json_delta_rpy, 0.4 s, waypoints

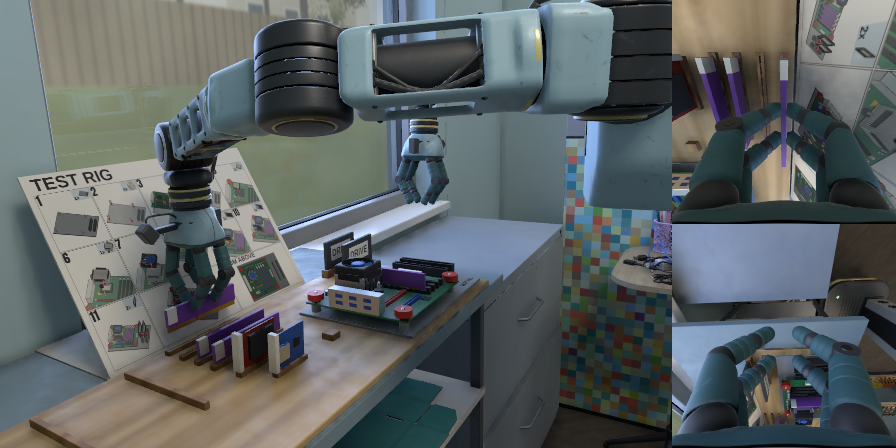R 504 -264 134, 0 13 -99, -100 2 0, 17, tips 19 -17 131, 19 16 132, -19 17 131, -19 -17 131. L 601 274 74, 0 0 -100, 100 -1 0, 0, tips 19 8 130, 19 -8 131, -19 -8 130, -19 8 130. Base. Camera -5 783 342, 56 -80 -22, -82 -56 -5

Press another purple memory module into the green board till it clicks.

{"right": {"position": {"x": -0.2, "y": -0.1, "z": 0.1}, "rotation": {"roll": 0.1, "pitch": 0.0, "yaw": 0.0}, "thumb": {"thumb_x": -0.1, "thumb_y": 0.6, "thumb_z": 0.8}, "index": {"index_x": 0.0, "index_y": -0.4, "index_z": -0.7}, "middle": {"middle_x": 0.0, "middle_y": 0.4, "middle_z": 0.1}, "ring": {"ring_x": 0.0, "ring_y": 0.1, "ring_z": 0.0}}, "left": {"position": {"x": -33.3, "y": -51.5, "z": 65.0}, "rotation": {"roll": 0.1, "pitch": 3.2, "yaw": -16.4}, "thumb": {"thumb_x": 0.0, "thumb_y": -22.5, "thumb_z": -13.7}, "index": {"index_x": 0.0, "index_y": 35.5, "index_z": -26.2}, "middle": {"middle_x": 0.0, "middle_y": 33.4, "middle_z": -24.6}, "ring": {"ring_x": 0.0, "ring_y": -33.4, "ring_z": -24.0}}, "base": {"forward": 0.0, "left": 0.1, "turn_left": 0.0}}
